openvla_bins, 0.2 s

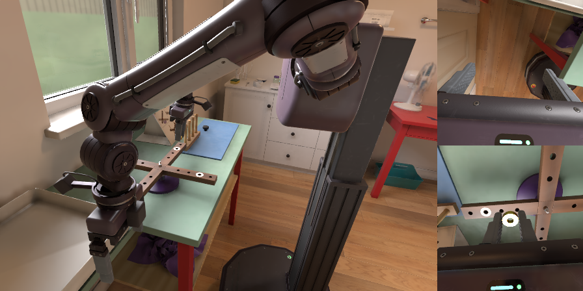R -144 -37 937, -18 86 47, -25 43 -87, 25. L -185 201 492, -6 89 45, 16 -44 88, 110. Base. Camera 568, 7 -89 -45

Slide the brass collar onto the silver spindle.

108 135 99 128 128 128 1 128 128 128 128 128 128 255 128 128 128
